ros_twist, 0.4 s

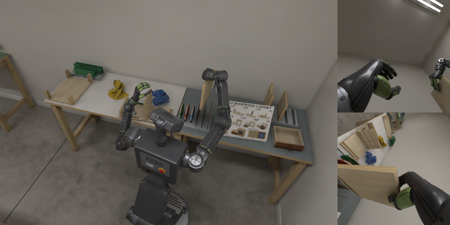R 605 -74 532, 71 -1 -70, 2 100 1, 12, tips 15 33 124, 24 60 125, 6 60 125, -10 43 56, -22 42 51. L 396 296 456, 68 -69 26, 19 -18 -97, 28, tips 15 -25 124, 22 -69 125, 4 -69 125, -13 -69 122, -28 -71 110. Base. Camera -699 -392 1528, 63 30 -71, 45 -90 1

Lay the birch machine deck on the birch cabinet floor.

right_twist: {linear: {x: -0.001, y: 0.001, z: 0.000}, angular: {x: 0.00, y: 0.00, z: 0.00}}
right_gripper: {position: 0.000}
right_thumb: {thumb_x: 0.000, thumb_y: 0.000, thumb_z: 0.000}
right_index: {index_x: 0.000, index_y: 0.000, index_z: 0.000}
right_middle: {middle_x: 0.000, middle_y: 0.000, middle_z: 0.000}
right_ring: {ring_x: 0.000, ring_y: 0.000, ring_z: 0.000}
right_little: {little_x: 0.000, little_y: 0.000, little_z: 0.000}
left_twist: {linear: {x: -0.001, y: 0.001, z: 0.000}, angular: {x: 0.00, y: 0.00, z: 0.00}}
left_gripper: {position: 0.028}
left_thumb: {thumb_x: 0.000, thumb_y: 0.000, thumb_z: 0.000}
left_index: {index_x: 0.000, index_y: 0.000, index_z: 0.000}
left_middle: {middle_x: 0.000, middle_y: 0.000, middle_z: 0.000}
left_ring: {ring_x: 0.000, ring_y: 0.000, ring_z: 0.000}
left_little: {little_x: 0.000, little_y: 0.000, little_z: 0.000}
cmd_vel: {linear: {x: -0.156, y: 0.234}, angular: {z: -0.094}}
